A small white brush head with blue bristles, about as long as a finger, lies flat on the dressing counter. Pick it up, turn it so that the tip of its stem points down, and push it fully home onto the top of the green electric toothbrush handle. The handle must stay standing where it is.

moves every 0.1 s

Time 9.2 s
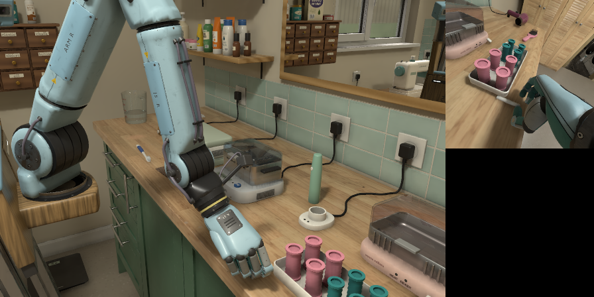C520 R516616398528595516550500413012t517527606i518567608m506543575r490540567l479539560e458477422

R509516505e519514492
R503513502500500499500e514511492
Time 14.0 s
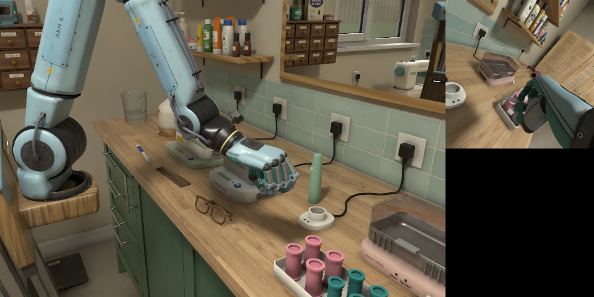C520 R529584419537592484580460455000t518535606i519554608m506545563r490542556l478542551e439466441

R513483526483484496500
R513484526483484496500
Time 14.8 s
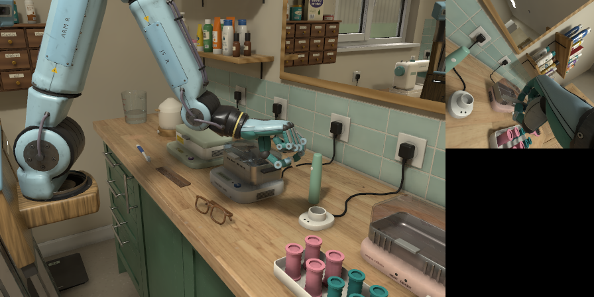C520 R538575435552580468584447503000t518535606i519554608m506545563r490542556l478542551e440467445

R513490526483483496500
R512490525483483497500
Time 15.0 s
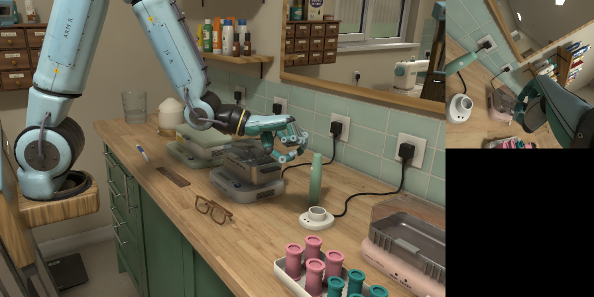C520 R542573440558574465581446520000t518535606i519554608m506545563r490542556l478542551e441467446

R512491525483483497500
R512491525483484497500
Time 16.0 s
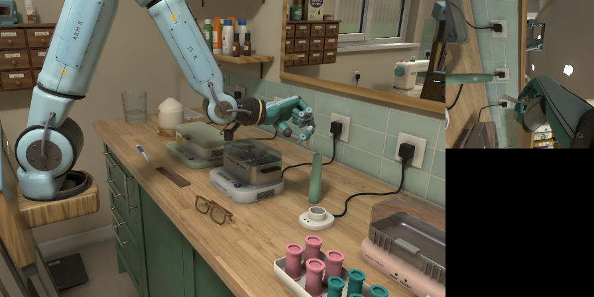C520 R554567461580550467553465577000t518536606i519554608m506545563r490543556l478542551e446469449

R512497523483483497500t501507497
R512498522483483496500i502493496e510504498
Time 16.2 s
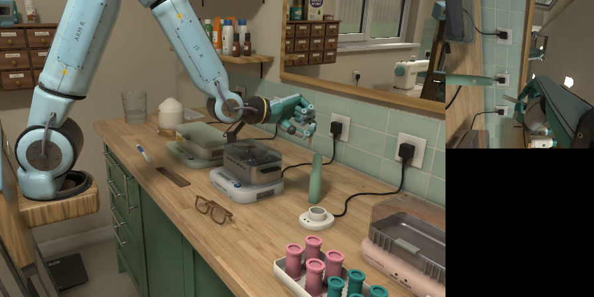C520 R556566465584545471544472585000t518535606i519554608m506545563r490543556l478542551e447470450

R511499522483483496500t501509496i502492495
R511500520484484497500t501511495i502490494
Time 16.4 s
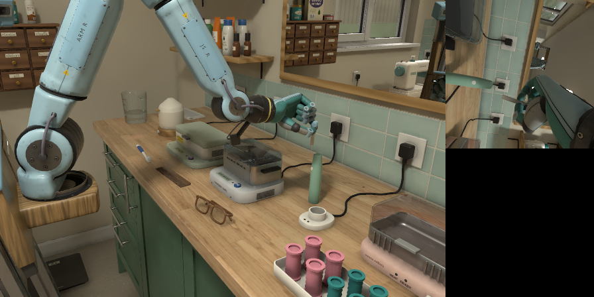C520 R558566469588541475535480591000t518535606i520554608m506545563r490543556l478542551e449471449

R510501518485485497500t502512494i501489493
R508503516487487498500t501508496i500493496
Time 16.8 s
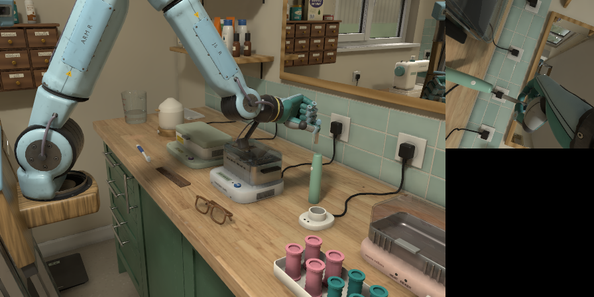C520 R562567475592535483520494598000t518536606i519554608m506545563r490543556l478542551e452472450

R504507509i501494496
hold
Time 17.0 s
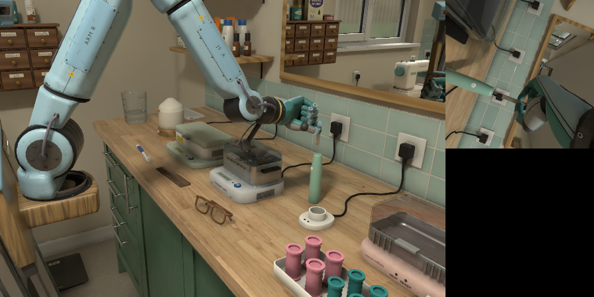C520 R563569477592534483519495598000t518536606i519554608m506545563r490543556l478542551e454473451

hold
R499499500
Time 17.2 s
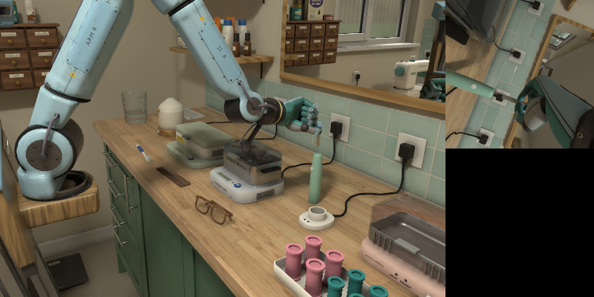C520 R563569477593534483519495598000t518536606i519554608m506545563r490543556l478542551e454474451

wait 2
R500503499
R501506499499499500500
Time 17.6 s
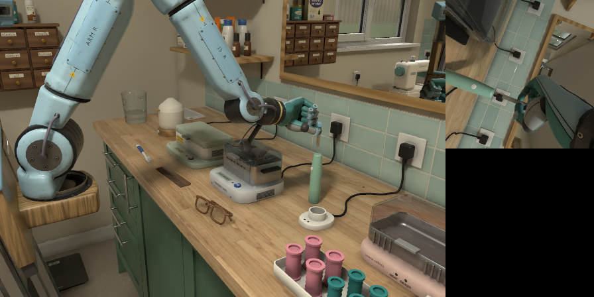C520 R563569477593534484519495598000t518536606i519554608m506545563r490543556l478542551e455474451

R501507499
R500505500
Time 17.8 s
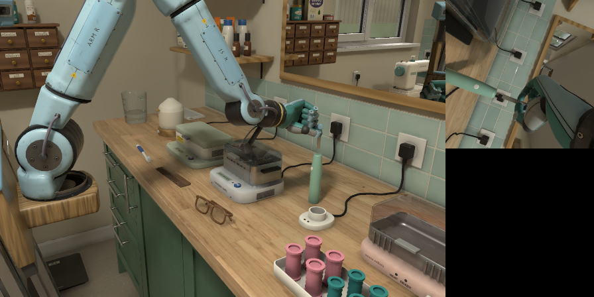C520 R564571477593534484519496598000t518536606i519554608m506545563r490543556l478542551e456474451

R499504500
R499503500
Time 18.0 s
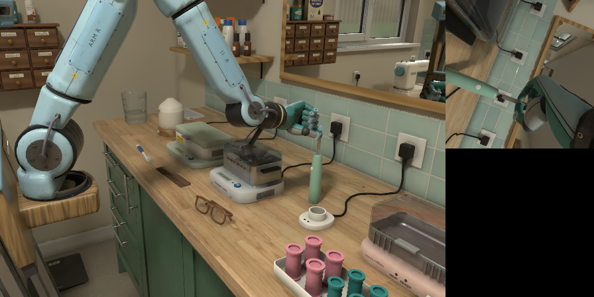C520 R564572477593534484518496598000t518536606i519554608m506545563r490543556l478542551e457475451

R499504500
R499504500
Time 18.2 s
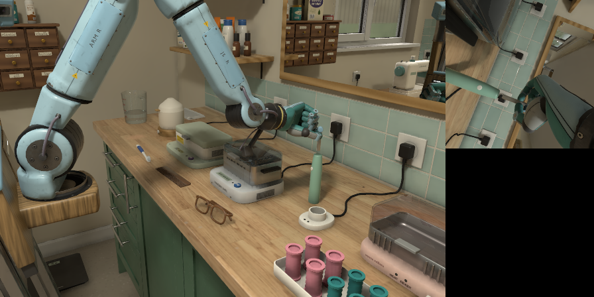C520 R564573477593534484518496598000t518536606i519554608m506545563r490543556l478542551e457475452

hold
hold
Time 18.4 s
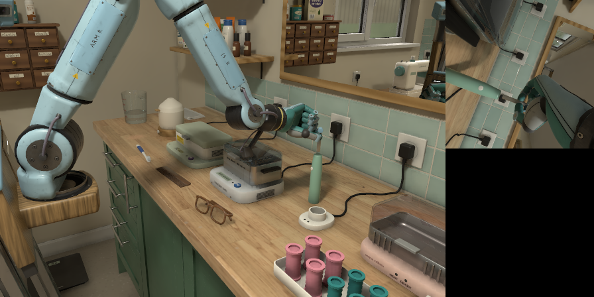C520 R564573477593534484518496598000t517536606i519554608m506545563r490543556l478542551e458476452

Rt502508496i502492496
Rt502510495i502491495
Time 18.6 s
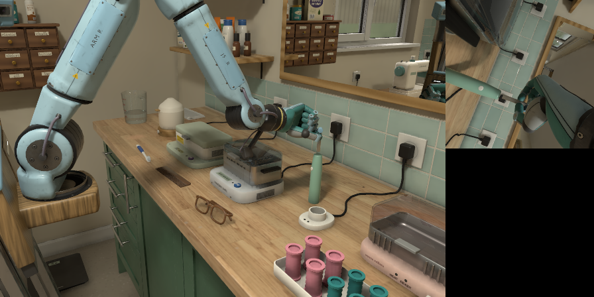C520 R564573477593534484518496598000t517536606i519554608m506545563r490543556l478542551e458476452

Rt502511494i502489494
Rt502513493i501488492
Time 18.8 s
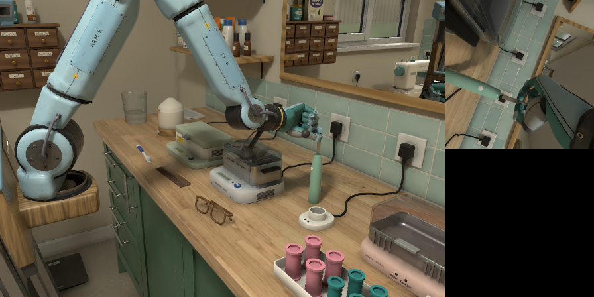C520 R564573477593534484518496598000t518536606i520554608m506545563r490543556l478542551e458476452

Rt503519488i503482487
R499502500t504523484i504479483
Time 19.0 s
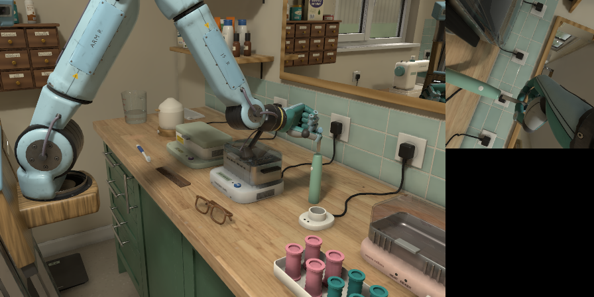C520 R564573477593534484518496598000t517536606i519554608m506545563r490543556l478542551e458476452

R499503500t505524484i505478483
R499504500
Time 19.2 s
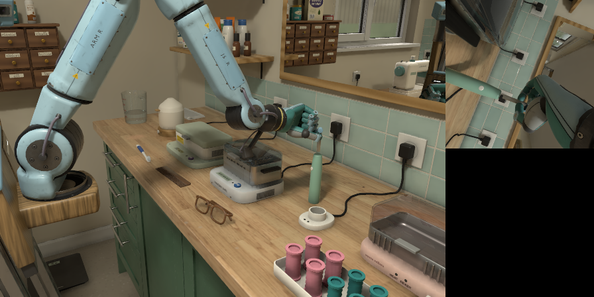C520 R564573477593534484518496598000t517536606i519554608m506545563r490543556l478542551e458476452

R499505500
R499507500
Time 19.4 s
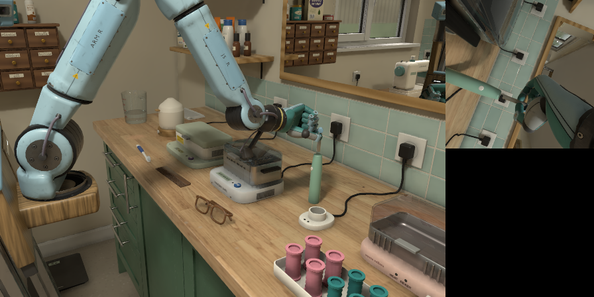C520 R564573477593534484518496598000t517536606i519554608m506545563r490543556l478542551e458476452

R499508500
R498510500
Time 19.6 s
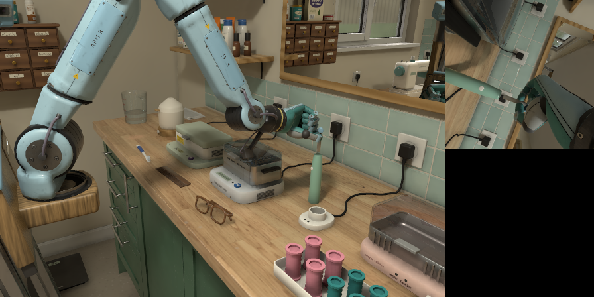C520 R564574477593534484518496598000t516537606i519554608m506545563r490543556l478542551e459476452

R498511500
R498512499
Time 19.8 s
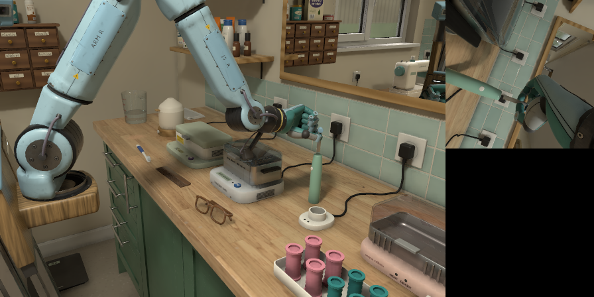C520 R564574477593533484518495598000t515537606i519554608m506545563r490543556l478542551e459476452

R499512499t505523484
hold
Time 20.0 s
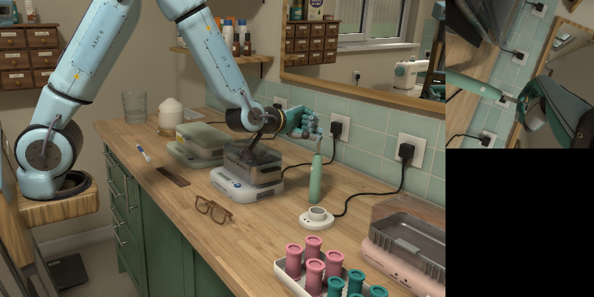C520 R564574477593533484518495598000t515537606i519554608m506545563r490543556l478542551e459476452

R499509499
R499506499
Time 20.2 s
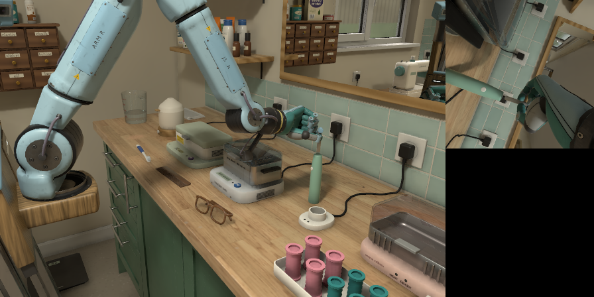C520 R564575477593534484518495598000t513537605i519554608m506545563r490543556l478542551e460477452

R499504499
R499501499
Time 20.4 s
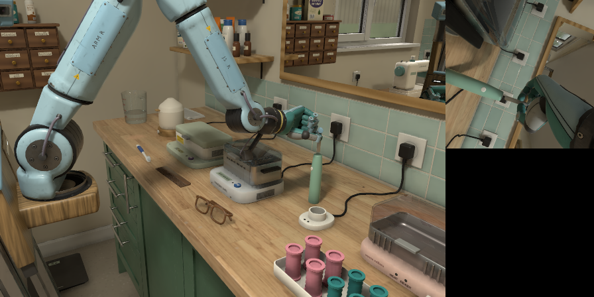C520 R564575477593534484518495598000t513537605i519554608m506545563r490543556l478542551e459477452

hold
R499501499
hold
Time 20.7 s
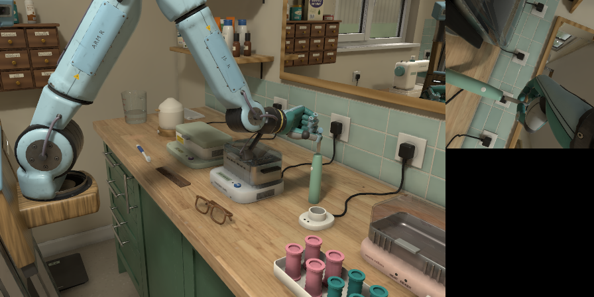C520 R564575477593534484518496598000t513537605i519554608m506545563r490543556l478542551e459476452

hold
R499500500t504512493i503487492
Rt499500500i500499500
Rt500499500i500501500
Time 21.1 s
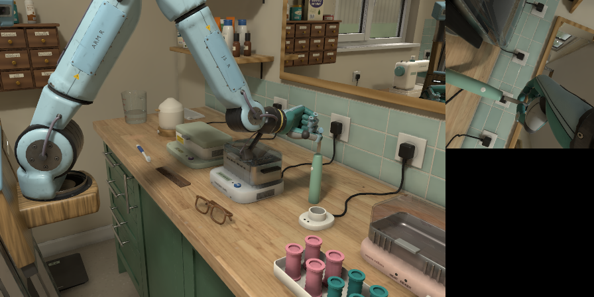C520 R564575477593534484518496598000t513536606i519555609m506545563r490543556l478542551e459476452

hold
R499500499t501500499i500501499
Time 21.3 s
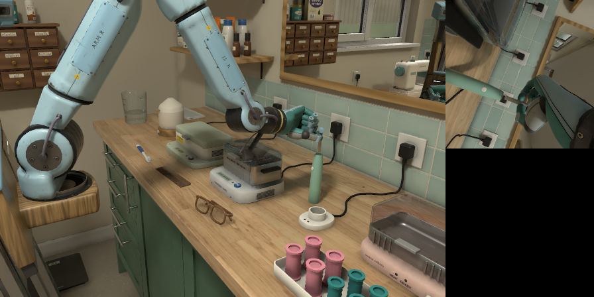C520 R564575477593534484518496598000t513536606i519556609m506545563r490543556l478542551e459476452

Rt500499499
Rt500495500i499505499m500500501r500500501
R498499500t502490502i499510499m500499505r500499502l500500503
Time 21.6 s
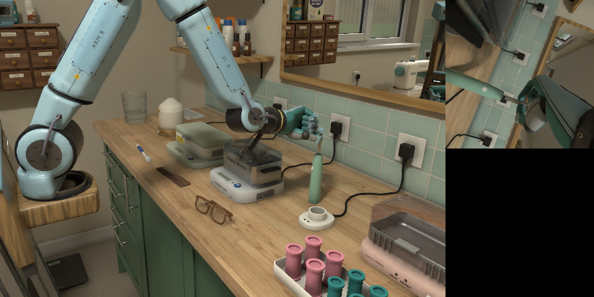C520 R564575477593534484518496598002t513534605i518557608m506545563r490543556l478542551e459476452

R496499501t503488501i499512499m500498507r500498506l500499503
R492498501i499510500m500498508r500499504l501498506
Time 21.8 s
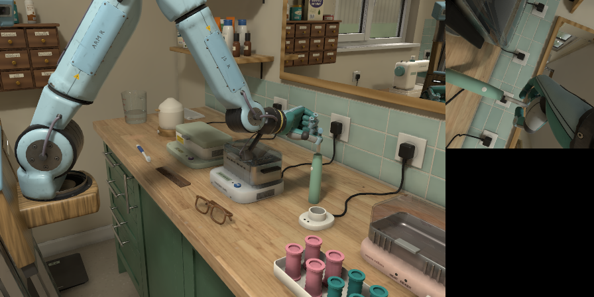C520 R564575477593534484518496598013t515526606i518565607m506544567r490542558l478541553e459476452

R485497502t502497500m500500506r500499506l500499503
R478495504i499502500m500501504r500499505l500500503
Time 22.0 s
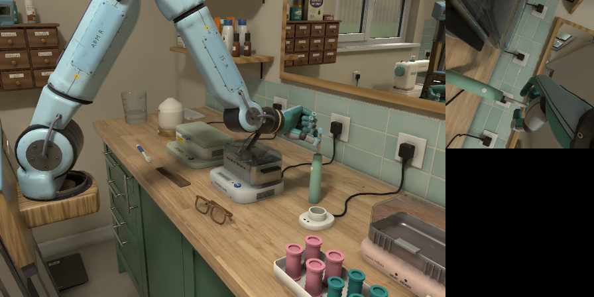C520 R562575477593534484519496598018t516523606i517570607m506543571r490541562l478540556e458476452

R471489506t501501500r500498503l500500502
R467482506m500500502r500500502
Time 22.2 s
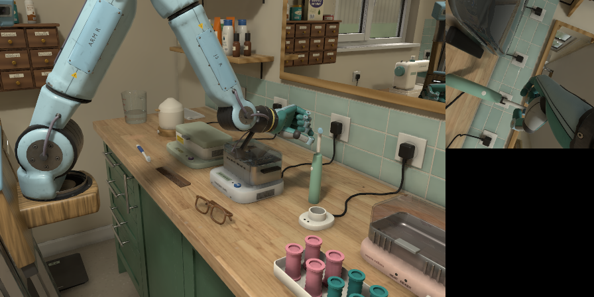C520 R558574478593534484518496598018t517523606i517570607m506544573r490540565l478540557e455474452

R467471505r500500501
R471464505l501500501
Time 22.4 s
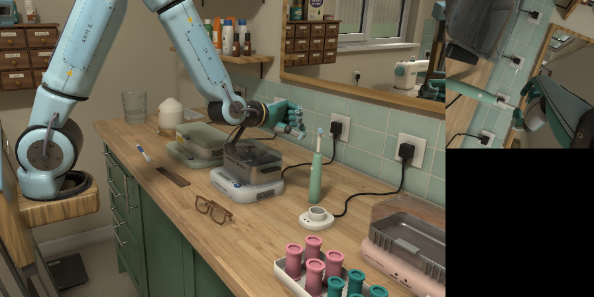C520 R552570479593534484518496598018t517524606i517570607m506544574r490540565l478540558e449471452

R478462504
R485466503
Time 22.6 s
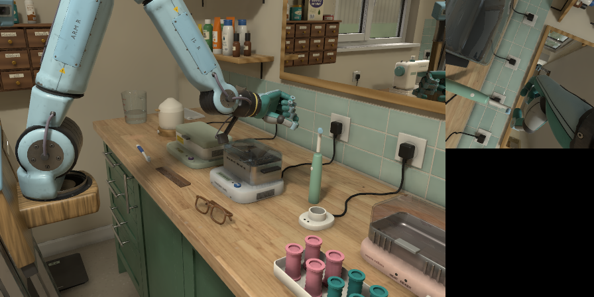C520 R548563480593534484518496598018t517524606i517570607m506543574r490540566l479540559e441467450

R492477501l500499501
hold
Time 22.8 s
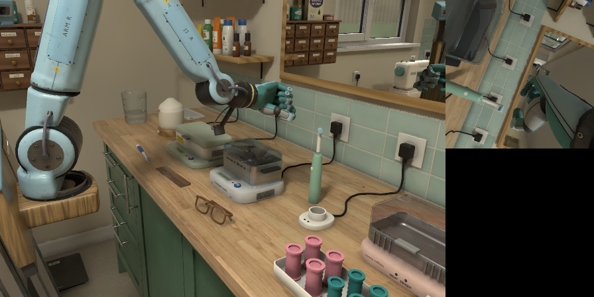C520 R546559480593534484518496598018t517524606i517570607m506543574r490540566l479540559e435465449

hold
hold
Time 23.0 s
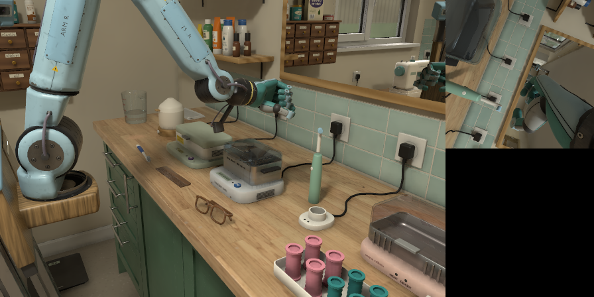C520 R546558480593534484518496598018t517524606i517570607m506543574r490540566l478539560e435465449

hold
hold
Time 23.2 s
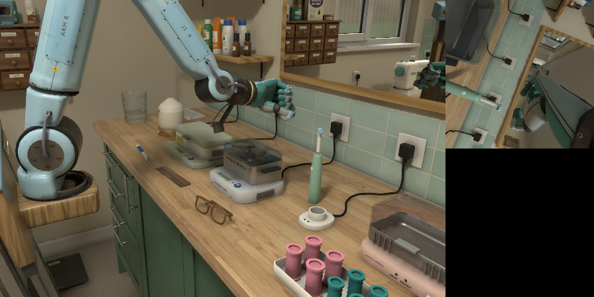C520 R546558480593534484518496598018t517524606i517570607m506543574r490540566l478539560e435465449

hold
hold
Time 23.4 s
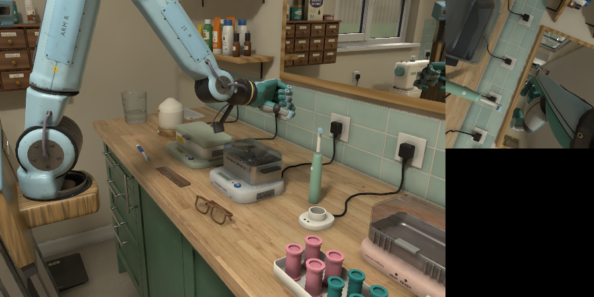C520 R546558480593534484518496598018t517524606i517570607m506543574r490540566l478539560e435465449

hold
hold
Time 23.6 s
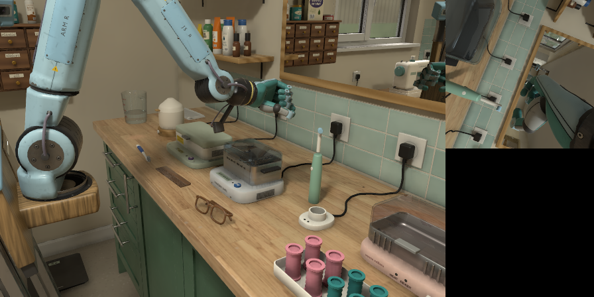C520 R546558480593534484518496598018t517524606i517570607m506543574r490540566l478539560e435465449

done
